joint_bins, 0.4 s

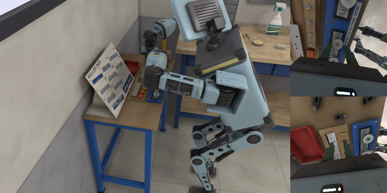R joints 144 51 -118 102 -79 76 -44, 527 -294 71, 1 1 -100, -100 -1 -1, 29. L joints 128 1 -98 96 -85 81 4, 417 -77 47, 0 0 -100, -100 0 0, 43. Torso joints 338. Base. Camera 243 1217 951, 16 -78 -61, -98 -21 1

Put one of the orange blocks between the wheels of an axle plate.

123 99 135 131 131 123 159 68 141 164 131 187 133 128 150 68 127 128 128 128
